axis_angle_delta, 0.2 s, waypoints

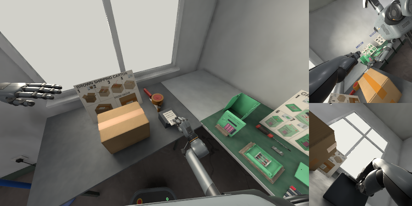R 523 -183 79, 82 34 -46, 42 18 89, 1, tips 17 37 124, 24 54 126, 6 55 125, -13 40 67. L 430 403 376, 3 -44 -90, -5 90 -44, 28, tips 58 -103 74, 33 -142 97, 6 -153 101, -22 -144 97. Base. Head -5 46. Camera 130 -6 677, 69 -6 -72, -8 -100 0

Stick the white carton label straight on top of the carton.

right position: 0.0 0.0 -0.1; rotation: -0.21 0.97 -0.13 0.2; gripper: 0.0; thumb: 0.2 1.4 -0.4; index: -0.1 -1.1 -0.4; middle: 0.0 -0.5 -0.3; ring: 0.0 0.0 -0.2
left position: 0.0 0.0 0.0; gripper: 2.8; index: 0.0 0.0 0.0; middle: 0.0 0.1 0.1; ring: 0.0 0.0 0.0
base: 0.0 0.0 0.0
head: -0.1 0.0
